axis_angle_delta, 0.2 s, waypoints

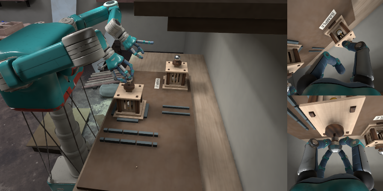R 418 -67 217, 60 -12 -79, 70 56 45, 30, tips 0 -22 122, 23 0 122, 0 21 122, -21 0 122. L 472 192 217, 70 -6 -71, 9 100 1, 50, tips 0 32 123, -17 0 79, 0 -32 123, -93 0 111. Camera 519 -827 671, -3 81 -59, 100 3 -1

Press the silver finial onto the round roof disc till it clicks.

right position: 0.0 -0.1 -0.3; rotation: 1.00 -0.06 0.04 0.5; gripper: 1.5; thumb: 0.0 2.6 -1.5; index: -3.4 -0.2 -2.2; middle: 0.2 -3.2 -2.0; ring: 3.1 -0.2 -2.0
left position: 0.0 0.0 0.0; gripper: 5.0; thumb: 0.0 0.0 0.0; index: 0.0 0.0 0.0; middle: 0.0 0.0 0.0; ring: -0.2 0.0 -0.2
